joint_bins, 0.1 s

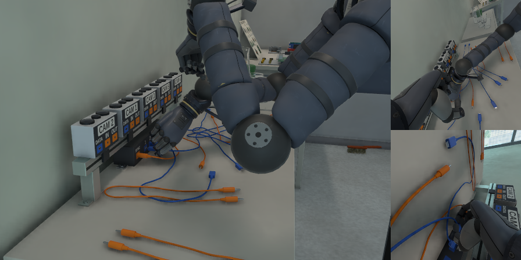R joints 36 15 -58 92 22 -55 -46, 570 30 16, 68 -16 -72, 3 98 -19, 0, tips 18 37 106, 19 54 107, 6 45 62, -10 43 56, -22 42 51. L joints 40 28 -25 125 69 -99 10, 424 85 224, -14 -11 -98, -58 82 -2, 16, tips 18 -25 107, 17 -69 108, 7 -44 74, -10 -40 66, -21 -39 59. Torso joints 724. Base. Camera 237 956 397, 23 -92 -31, -97 -24 1

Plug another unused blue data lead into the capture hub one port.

130 127 128 124 130 129 126 0 128 128 128 128 128 128 128 128 128 128 128 128 128 128 128 128 128 128 128 128 128 128 43 128 128 128 128 128 128 128 128 128 128 128 128 128 128 128 128 128 128 128
